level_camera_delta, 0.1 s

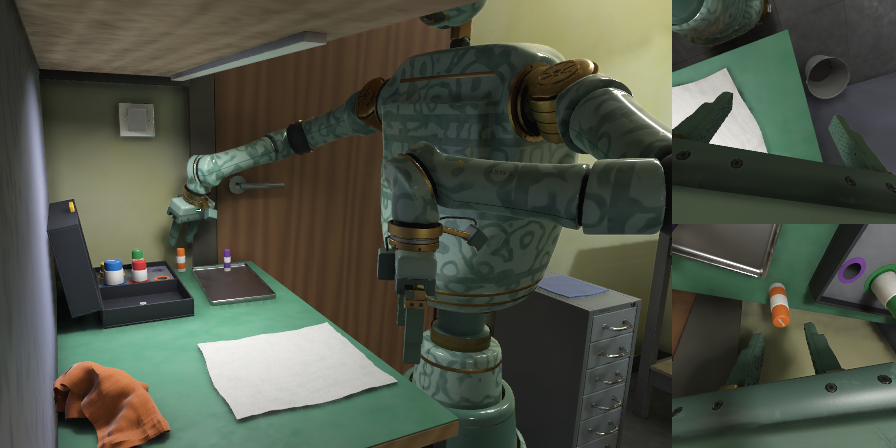R -400 315 1332, -38 89 23, -54 -1 -84, 45. L 103 276 652, -1 100 0, -5 0 -100, 110. Base. Camera 404, 1 19 98, 100 -3 0

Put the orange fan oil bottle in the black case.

R500504501500500500500 B500500500
